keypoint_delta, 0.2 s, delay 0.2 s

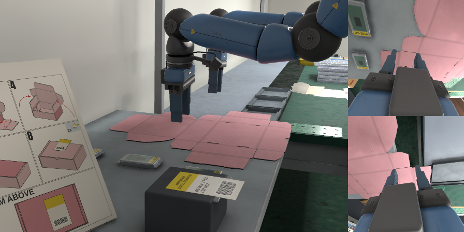R 141 263 1389, -3 100 -9, 33 9 94, 50. L 21 263 1045, 3 100 8, 33 -9 94, 50. Base. Camera 358, 0 25 97, 100 -2 0

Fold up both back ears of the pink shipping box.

R500524500 L500523500 B500500500
